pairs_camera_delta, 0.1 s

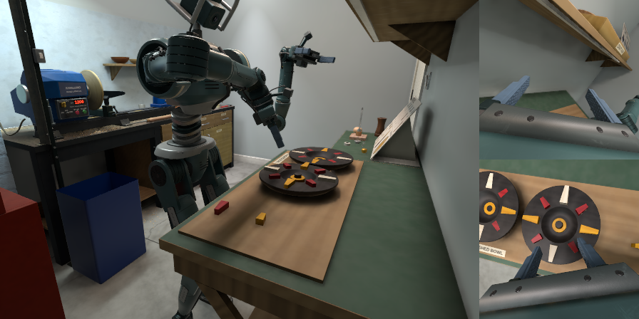R 129 -61 881, 42 87 26, -7 31 -95, 69. L 295 -382 998, 40 35 -85, -89 -9 -46, 110. Base. Camera 1228, 1 -95 -31

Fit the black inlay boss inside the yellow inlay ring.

done
